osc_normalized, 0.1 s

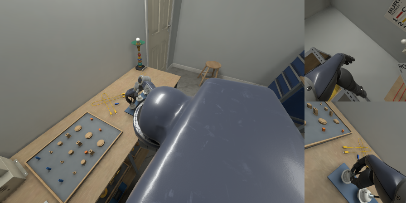R 412 -577 102, -2 -1 -100, 99 13 -2, 13, tips 15 33 124, 24 61 125, 6 61 125, -10 40 66, -21 39 59. L 398 457 393, 34 71 -62, -45 -46 -77, 96, tips 15 12 123, 21 -106 124, 4 -106 125, -13 -107 122, -28 -104 102. Base. Head -70 46. Camera 59 -77 721, 24 -65 -72, -94 -34 0

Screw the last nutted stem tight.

[-0.001, -0.007, -0.003, 0.003, -0.002, 0.331, 0.72, 0.000, 0.000, 0.000, 0.000, 0.000, 0.000, 0.000, 0.000, 0.000, 0.000, 0.000, 0.000, 0.000, 0.000, 0.000, 0.000, 0.000, 0.000, 0.000, 0.000, 0.000, -1.00, 0.000, 0.000, 0.000, 0.000, 0.000, 0.000, 0.000, 0.000, 0.000, 0.000, 0.000, 0.000, 0.000, 0.000, 0.000, 0.000, 0.000, 0.000, 0.000, 0.000]
